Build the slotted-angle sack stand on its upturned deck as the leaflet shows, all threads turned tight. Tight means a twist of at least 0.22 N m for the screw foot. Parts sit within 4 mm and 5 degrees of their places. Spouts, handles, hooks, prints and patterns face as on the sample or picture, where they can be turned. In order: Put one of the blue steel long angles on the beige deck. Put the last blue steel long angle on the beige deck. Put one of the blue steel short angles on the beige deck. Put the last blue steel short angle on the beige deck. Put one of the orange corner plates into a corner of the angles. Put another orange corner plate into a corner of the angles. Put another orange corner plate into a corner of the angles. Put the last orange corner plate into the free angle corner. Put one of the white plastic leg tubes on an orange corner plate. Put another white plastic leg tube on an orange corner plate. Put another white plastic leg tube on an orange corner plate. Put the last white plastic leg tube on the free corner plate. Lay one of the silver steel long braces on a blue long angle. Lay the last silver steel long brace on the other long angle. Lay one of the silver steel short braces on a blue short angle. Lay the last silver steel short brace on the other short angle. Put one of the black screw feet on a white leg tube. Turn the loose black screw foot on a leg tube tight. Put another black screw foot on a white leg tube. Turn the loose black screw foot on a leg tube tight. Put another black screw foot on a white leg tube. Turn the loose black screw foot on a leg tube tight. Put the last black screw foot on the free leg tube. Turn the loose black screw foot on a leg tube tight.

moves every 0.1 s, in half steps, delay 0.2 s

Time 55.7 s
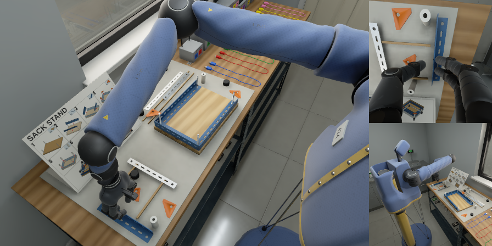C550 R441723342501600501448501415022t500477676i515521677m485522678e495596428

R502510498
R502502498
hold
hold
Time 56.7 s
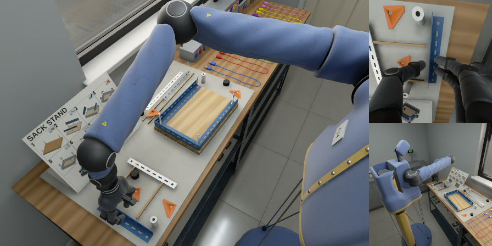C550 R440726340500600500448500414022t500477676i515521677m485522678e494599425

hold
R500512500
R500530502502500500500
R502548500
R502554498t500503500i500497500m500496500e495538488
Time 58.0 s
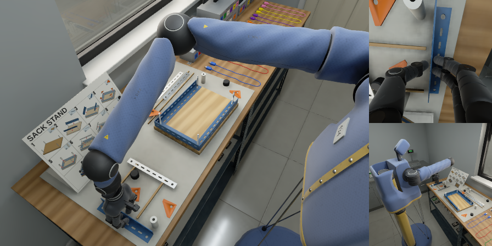C550 R440739341500600501448501414009t500484676i515516677m485515678e493608423

Rt500504501i500497501m500501500
Rt500499501i500496501m500501500
Rt500499500i500496501
Rt500507497i500496498m500494498
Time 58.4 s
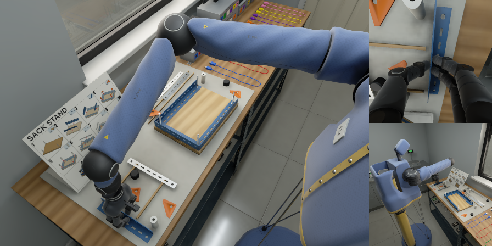C550 R440740341500600500448500414001t500489677i515513678m485511679e493608423

Rt500519491i500488494m500486494
Rt500528484i500480489m500478489
R500494496t500530482i500477488m500476488
R500482496t500529483
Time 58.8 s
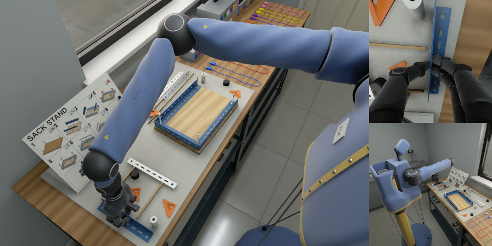C550 R440740341500600500448500414000t500489677i515511678m485511678e493608423

R502464496
R502436498
R502410500
R509400513e511436519
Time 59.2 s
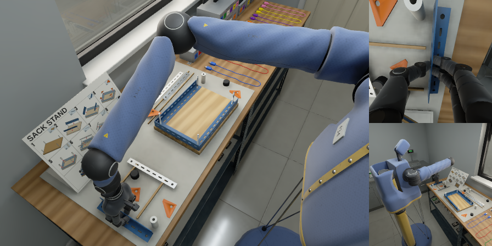C550 R440737341500600500448500414000t500492676i515510678m485510678e493606424

R520404527e518432533
R535422554e529420550
R549446579e540428570
R562470602500502498500e551458595
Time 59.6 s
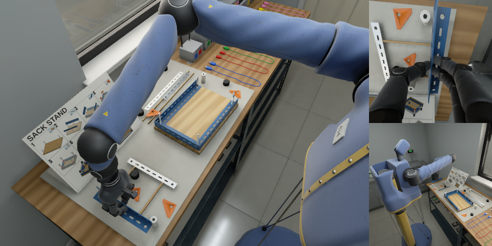C550 R442717344500600501448500414000t500492676i515510678m485510678e496592430

R570486612e558480608
R573492616500502498500e566490612
R571492616e572492610
R571494616e578496609
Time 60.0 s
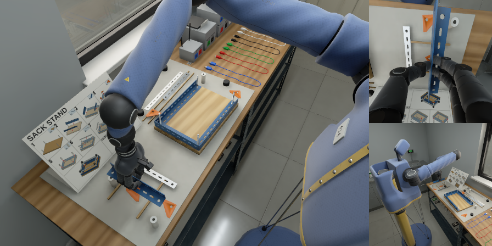C550 R455710365500600500448500415000t500492676i515510678m485510678e507581449

R571492614500502498500e582494601
R573494614e588494597
R573492614e595496594
R571492614502502498500e601500592
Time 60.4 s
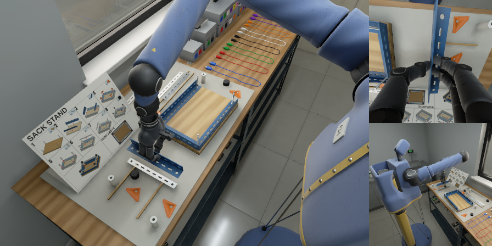C550 R468709388500600500447500415000t500492676i515510678m485510678e524579473

R571492614e607500586
R571492616e613500581
R571490614502502500500e620502577
R571490614e624506571
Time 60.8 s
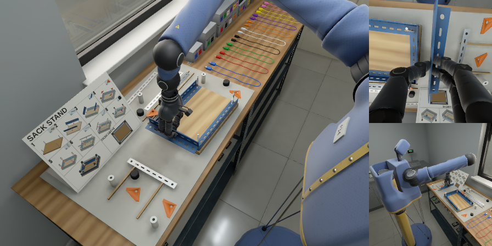C550 R486708417500600500446500416000t500492676i515510678m485510678e547578494

R571490614500502498500e625510561
R571492614500502498500e627514554
R571492614e633518550
R573492614502502500500e634524542
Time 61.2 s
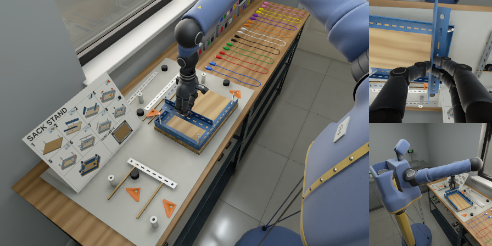C550 R501707443500600500445500417000t500492676i515510678m485510678e574579510

R571490614e634522534
R571490614502502498500e627526525
R570490610
R564492602
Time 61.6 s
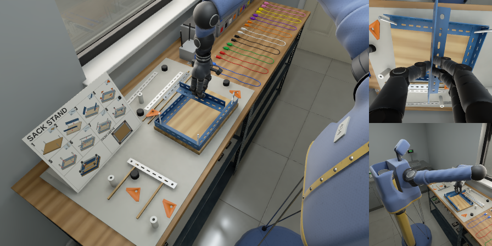C550 R517706468500600500444499417000t500492676i515510678m485510678e605583519

R557492591502502500500t500528484i500478489m500475487
R544496571
R529502550
R515508525
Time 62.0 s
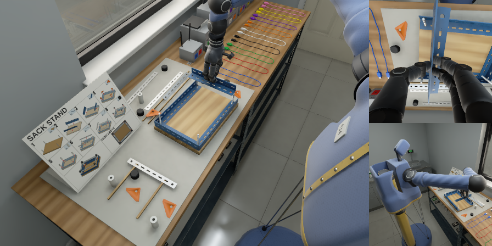C550 R531705491500600499443499418000t500492676i515510678m485510678e630591523

R506514508
R502508500
hold
hold
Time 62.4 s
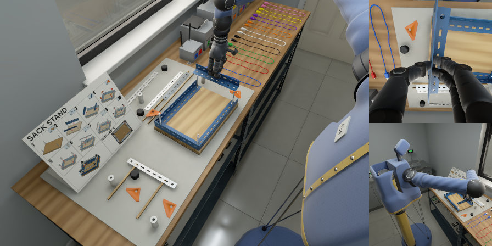C550 R535708499500600500443500418000t500492676i515510678m485510678e636594523

hold
hold
hold
hold
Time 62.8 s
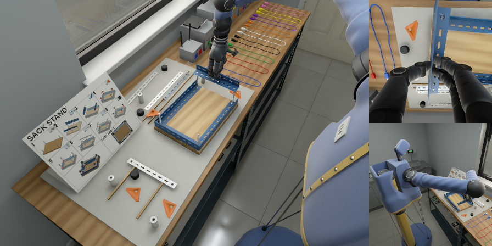C550 R535708499500600500443500418000t500492676i515510678m485510678e636594523

hold
hold
R500494496
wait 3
R502498496
R504502494
R504504492
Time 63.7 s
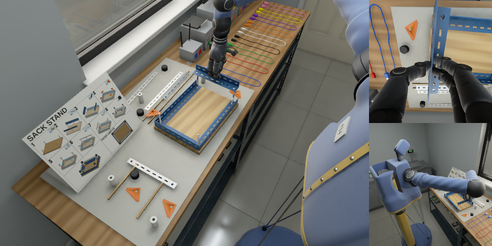C550 R535708499500600500443500418000t500492676i515510678m485510678e636594523

R504504492
R504506494
R502506496
R500506498
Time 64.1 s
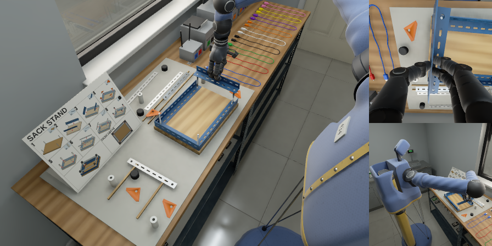C550 R536710498500600500443500418000t500492676i515510678m485510678e636595523

R500504498
R502504498
R502504496
R502504496
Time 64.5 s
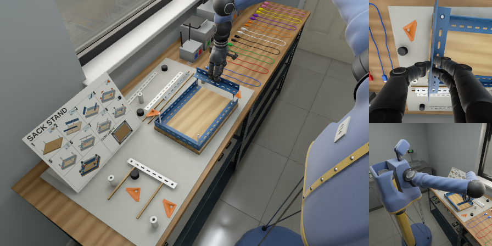C550 R536713498500600500443500418000t500492676i515510678m485510678e636596523

R500504496
R500502498
hold
hold
